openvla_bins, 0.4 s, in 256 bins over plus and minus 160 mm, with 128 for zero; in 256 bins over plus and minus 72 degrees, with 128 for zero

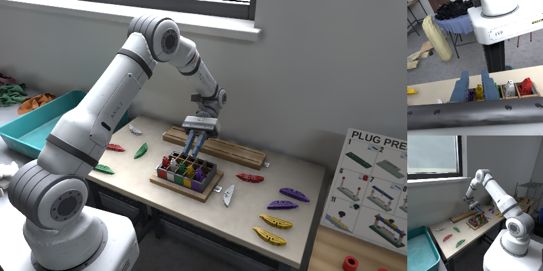R -40 50 899, -34 80 -49, -89 -11 44, 21. Base. Camera 688, 0 -82 -57

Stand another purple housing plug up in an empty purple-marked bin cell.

151 68 90 157 122 122 92 128 128 128
